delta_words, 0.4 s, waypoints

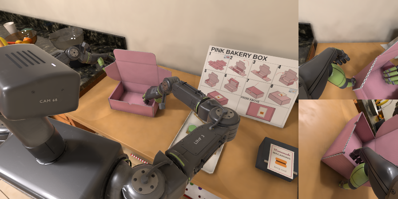R -18 695 687, 11 95 28, -94 1 33, 72, tips 15 2 124, 20 89 125, 4 89 125, -13 84 122, -27 86 109. L -238 565 847, 64 70 -31, -45 1 -89, 56, tips 13 -13 124, 21 -84 125, 4 -84 126, -13 -85 121, -28 -87 109. Base. Camera 714, -5 69 72, 100 7 0

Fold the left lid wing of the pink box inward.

R right 2 down 10 near 1 tipnear 1 tipright 1 close 1t500500500i501499501m500499500r500500500l500500500 L right 31 up 3 near 21 tipaway 0 open 2t503502500i500501500m500501500r500502500l500501500 B500500500
